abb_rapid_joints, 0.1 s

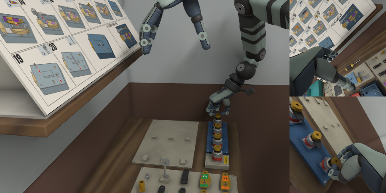R joints 117 45 -52 103 -61 13 -58, 324 -518 854, 0 0 -100, 100 2 0, 8, tips 14 24 90, 15 54 91, 5 37 59, -9 34 53. L joints 164 1 45 99 42 -30 6, 487 21 1233, 0 0 -100, -100 0 0, 81, tips 13 10 103, 18 -89 104, 3 -89 105, -11 -90 102. Torso joints 776. Base. Camera 494 501 1320, 10 -93 -34, -99 -9 -6
T_ROB_R: MoveAbsJ [117.3,45.1,-51.5,103.2,-61.1,13.1,-58.3], vmax, fine, tool0;
T_ROB_R: g_MoveTo 8.4;
T_ROB_R: Set_thumb [14.4,24.4,90.0];
T_ROB_R: Set_index [15.5,53.8,91.4];
T_ROB_R: Set_middle [5.1,37.0,59.2];
T_ROB_R: Set_ring [-8.7,34.0,52.7];
T_ROB_L: MoveAbsJ [164.0,1.2,45.2,99.5,41.8,-30.2,6.4], vmax, fine, tool0;
T_ROB_L: g_MoveTo 80.6;
T_ROB_L: Set_thumb [12.6,10.3,103.3];
T_ROB_L: Set_index [17.7,-89.0,104.3];
T_ROB_L: Set_middle [3.3,-89.5,105.3];
T_ROB_L: Set_ring [-10.6,-90.1,102.1];
Set_torso [775.5];
Set_base [0.0,0.0,0.0];

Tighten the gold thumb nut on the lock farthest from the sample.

T_ROB_R: MoveAbsJ [119.9,41.4,-49.3,111.4,-50.4,25.3,-43.6], vmax, fine, tool0;
T_ROB_R: g_MoveTo 0.0;
T_ROB_R: Set_thumb [15.7,36.3,84.5];
T_ROB_R: Set_index [17.0,41.2,85.3];
T_ROB_R: Set_middle [5.1,37.0,56.9];
T_ROB_R: Set_ring [-8.7,34.1,51.0];
T_ROB_L: MoveAbsJ [164.0,1.3,45.2,99.5,41.7,-30.1,6.3], vmax, fine, tool0;
